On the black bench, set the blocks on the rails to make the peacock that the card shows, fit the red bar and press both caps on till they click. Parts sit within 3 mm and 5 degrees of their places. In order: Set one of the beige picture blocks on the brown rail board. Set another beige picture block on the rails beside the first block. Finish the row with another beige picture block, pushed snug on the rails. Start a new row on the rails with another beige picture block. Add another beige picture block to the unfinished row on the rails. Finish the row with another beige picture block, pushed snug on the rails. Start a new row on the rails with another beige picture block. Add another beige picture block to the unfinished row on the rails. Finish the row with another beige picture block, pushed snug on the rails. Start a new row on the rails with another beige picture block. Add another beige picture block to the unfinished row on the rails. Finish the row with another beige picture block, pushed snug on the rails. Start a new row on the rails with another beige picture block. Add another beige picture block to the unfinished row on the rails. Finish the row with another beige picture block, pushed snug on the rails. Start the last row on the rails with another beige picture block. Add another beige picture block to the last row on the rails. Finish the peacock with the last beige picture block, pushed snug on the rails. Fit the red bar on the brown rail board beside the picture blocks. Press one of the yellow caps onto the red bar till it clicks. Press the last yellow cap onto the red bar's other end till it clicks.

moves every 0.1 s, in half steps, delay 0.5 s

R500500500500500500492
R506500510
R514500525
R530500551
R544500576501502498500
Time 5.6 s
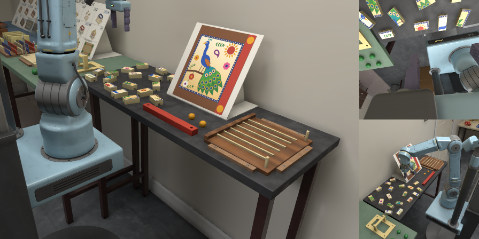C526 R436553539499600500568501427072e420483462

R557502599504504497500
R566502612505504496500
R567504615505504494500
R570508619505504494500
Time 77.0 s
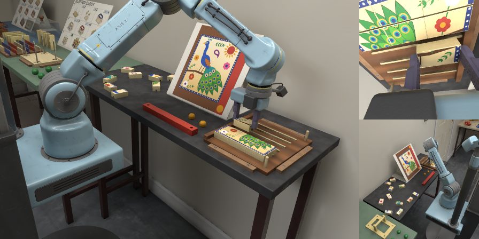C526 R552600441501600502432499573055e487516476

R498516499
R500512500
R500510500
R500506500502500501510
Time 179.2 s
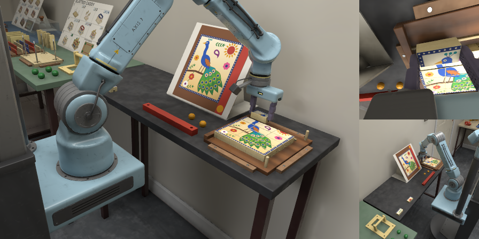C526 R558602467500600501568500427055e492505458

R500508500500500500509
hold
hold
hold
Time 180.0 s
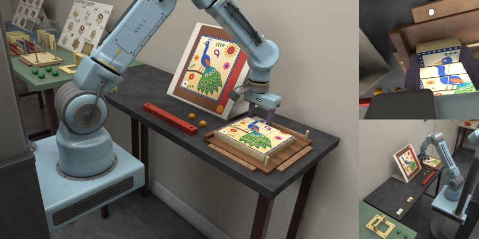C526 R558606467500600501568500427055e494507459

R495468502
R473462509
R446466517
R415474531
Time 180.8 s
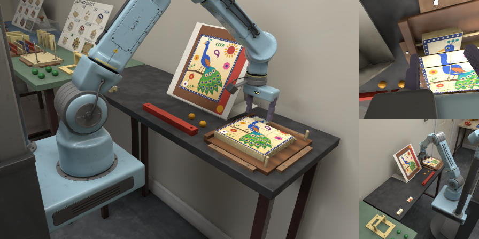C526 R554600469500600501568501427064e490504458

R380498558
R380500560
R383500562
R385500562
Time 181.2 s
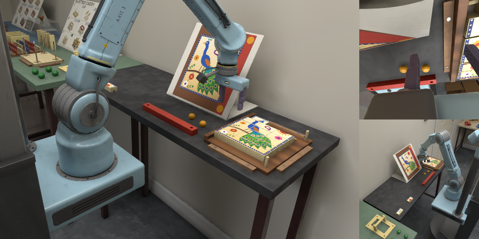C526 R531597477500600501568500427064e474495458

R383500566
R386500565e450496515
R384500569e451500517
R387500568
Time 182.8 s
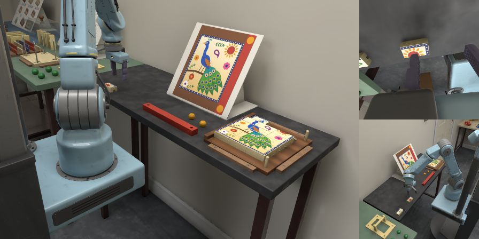C526 R432597535501600500568499426064e429493473

R438520560
R464522540
R483524520
R496514507
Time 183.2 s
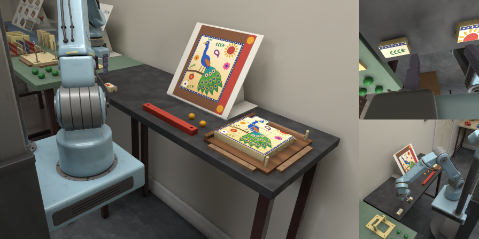C526 R411597553500600499568499426064e419502484

hold
hold
hold
hold
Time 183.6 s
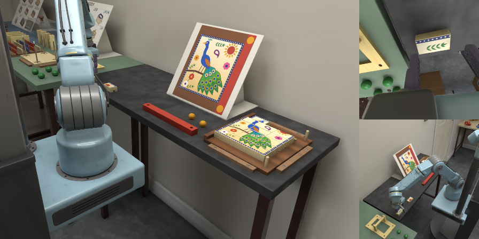C526 R399602564500600499568499427064e412512494

R497514501
R496528503500502500500
R497530501
R500524500
R499516497
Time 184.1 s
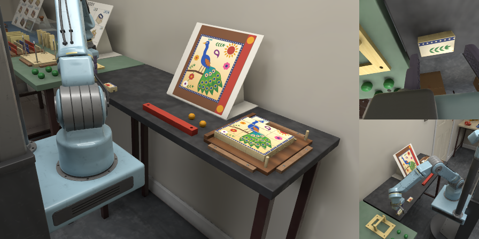C526 R399603565500600500568500427064e411513495

hold
R500500500
R499498502502500501460
R500500500500500500460
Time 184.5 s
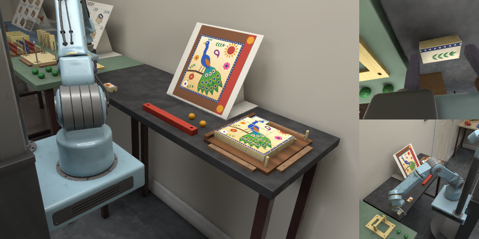C526 R398608565500600500567500426064e411515497

R500500500500500500460
R500500500500500500460
R500500500500500500490
R500500500500500500490
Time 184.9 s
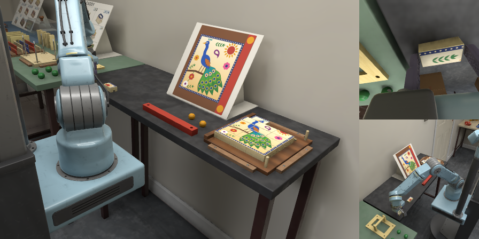C526 R398609565500600500567500426064e410516498

R500500500500500500490
hold
hold
hold
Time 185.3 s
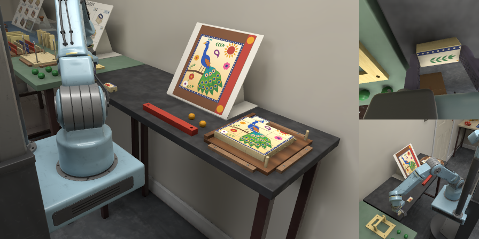C526 R398609565500600500567500426055e410515498

hold
R500484500
R503468499
R513452493
R529446483
R561450464
R585464447
R600480437e543450450
R602490433
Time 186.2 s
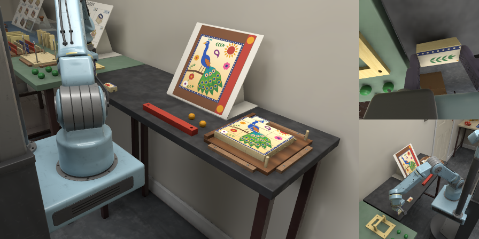C526 R399605565500600500567500426055e411514496

R606496429
R609498428
R606498429498498499500
R604498429
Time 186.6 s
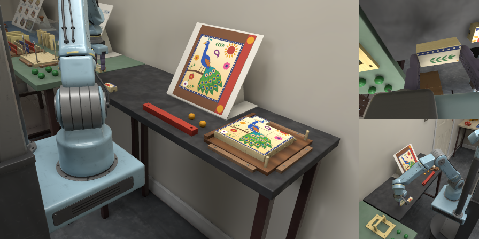C526 R413595556500600501567501426055e418505488

R602498429
R605500426
R602500429
R604500428
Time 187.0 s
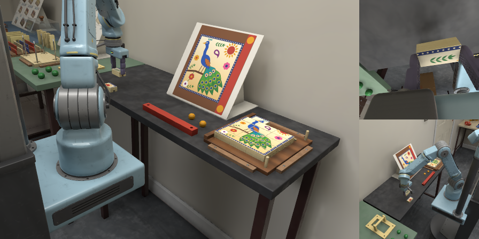C526 R436595540500600501567501426055e428496478

R605498426
R608498425
R607500427
R604500428
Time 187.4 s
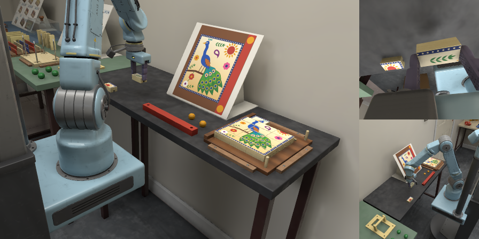C526 R458595525500600500568500427055e438491468

R606500429
R604500429e537506494
R606500429
R605500430
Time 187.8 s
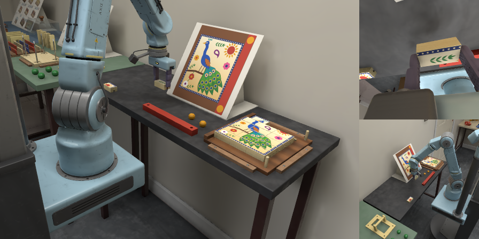C526 R481595509500600500568500427055e446489461

R607500431500498500500
R609500432
R608500434
R608502434
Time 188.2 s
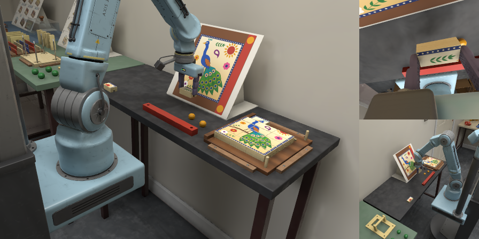C526 R504595494500600500568500427055e455489458

R607502436
R610502435
R607504440
R602506445e572542492
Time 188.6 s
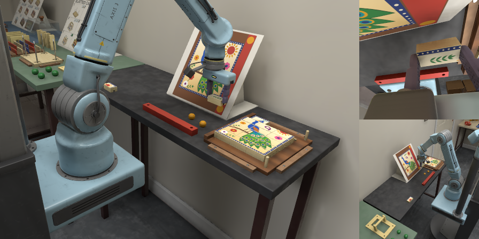C526 R527594479500600501569501427055e467492457

R590510452e566542493
R571514462e556538492
R543518477
R522522489
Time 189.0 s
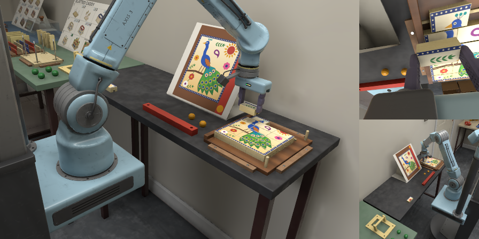C526 R551595465500600501569501427055e483498455

R508514497
hold
hold
hold
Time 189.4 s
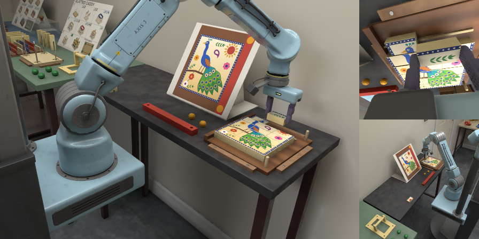C526 R569597455500600500569500427055e497507453

R498510499
R498518499
R498522499
R498518499
R498516499
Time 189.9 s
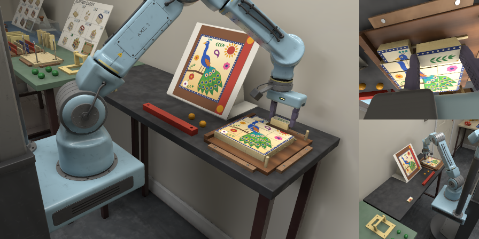C526 R570599455500600501569500427055e500509453

R497512501
R495510506
R490506511
R488502514
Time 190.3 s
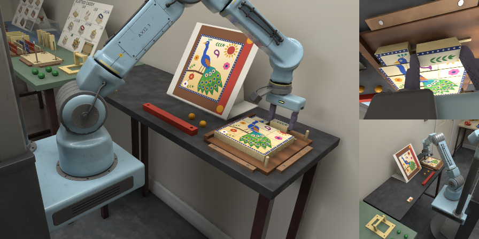C526 R570603455500600501569500427055e501510453

R488500514500500500510
R494500508500500500509
hold
R498500499
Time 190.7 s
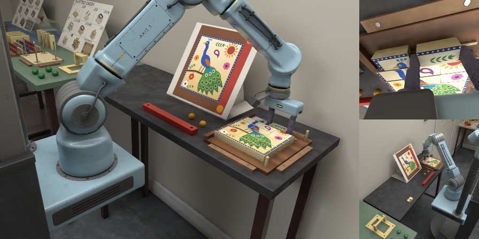C526 R569605455500600501569500427055e501511454

hold
hold
hold
R500486500
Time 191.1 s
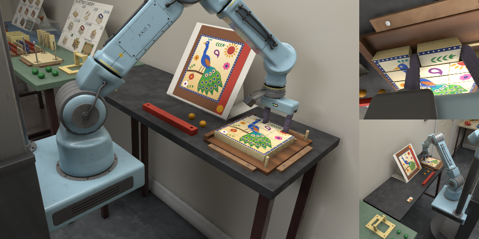C526 R567606457500600500568500427062e500510455

R496472503
R480464512
R459468524
R430474540
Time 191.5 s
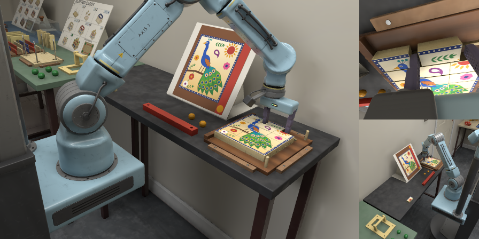C526 R567606457500600500568500427064e500510455

R407482554
R397490560500500500500
R394496562
R391498563500502500500
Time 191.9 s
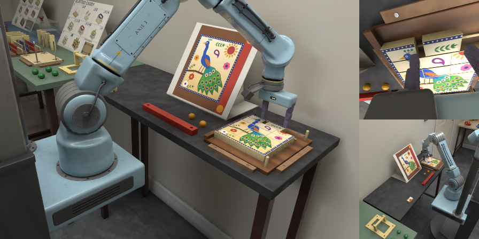C526 R564600459500600501568500427064e497507455

R392500562
R391500563
R391500563
R391498563
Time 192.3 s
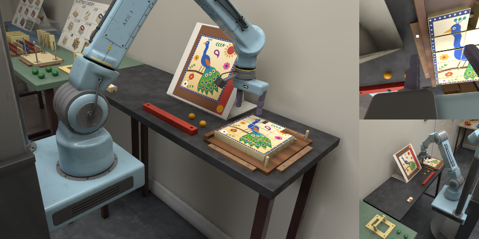C526 R544597471501600501568500427064e482499457

R391500563499502502500
R391500563
R394500563
R394500563
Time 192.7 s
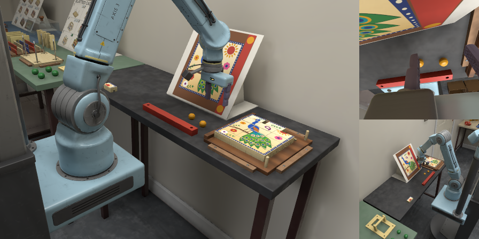C526 R520597484501600500568500426064e467493459

R390500565
R391500563e452500516
R391500563500502500500
R391500563
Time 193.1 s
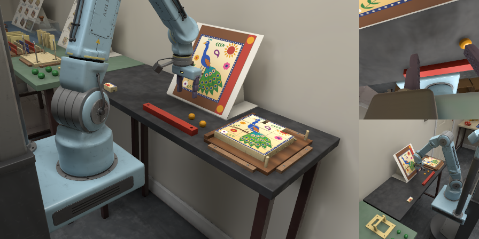C526 R497597497500600500567500426064e455489460

R392500562502500501500
R392502562502500501500
R392504562
R395506561
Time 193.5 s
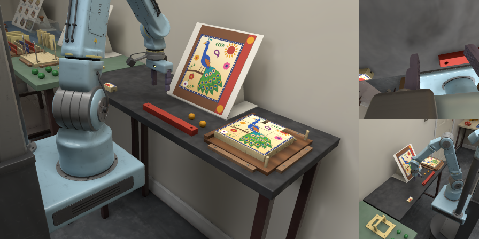C526 R473597511500600500567500425064e445489462

R398508558
R412514549
R431518539
R459522524
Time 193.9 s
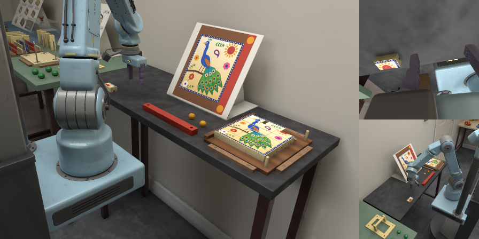C526 R450597525500600500566500425064e436491467

R481522511
R495514504
R499506502
hold
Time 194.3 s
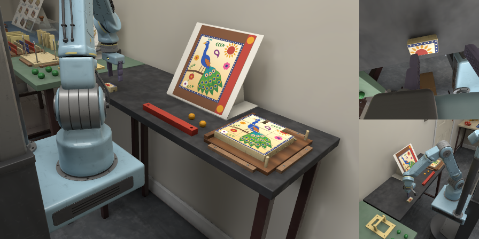C526 R429599536500600500566499425064e427495475

hold
R499512497500502500500
R499526497
R499532497502502501500
